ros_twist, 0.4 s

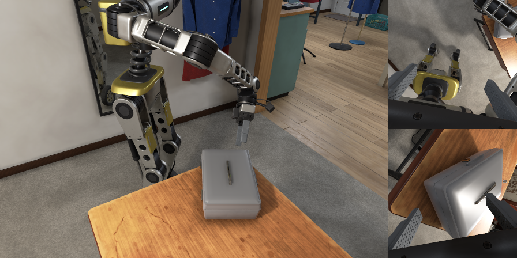R 477 -263 864, 1 -70 -71, 19 -70 69, 103. L 276 -41 1334, 0 0 -100, 0 -100 0, 110. Camera 530 -1071 1465, -22 79 -57, 96 27 0

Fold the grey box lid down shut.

right_twist: {linear: {x: 0.000, y: 0.069, z: 0.180}, angular: {x: 0.00, y: 0.01, z: -0.02}}
right_gripper: {position: 0.110}
left_twist: {linear: {x: 0.000, y: 0.000, z: 0.000}, angular: {x: 0.00, y: 0.00, z: 0.00}}
left_gripper: {position: 0.110}
